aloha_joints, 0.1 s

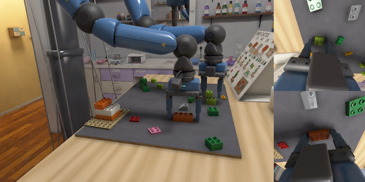R joints -28 31 46 0 -78 -89, 530 27 29, 0 0 -100, 89 45 0, 81. L joints 1 19 70 0 -90 -81, 538 225 52, 0 0 -100, -98 -18 0, 49. Torso joints 832. Base. Camera 867 -552 321, -66 70 -29, 74 67 -5
[0.018, 0.336, 1.225, -0.005, -1.572, -1.405, 0.53, -0.483, 0.549, 0.810, 0.007, -1.369, -1.561, 0.87, 0.832, 0.000, 0.000, 0.000]

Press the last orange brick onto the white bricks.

[0.018, 0.336, 1.226, -0.005, -1.572, -1.405, 0.53, -0.484, 0.547, 0.811, 0.006, -1.367, -1.550, 0.44, 0.832, 0.000, 0.000, 0.000]
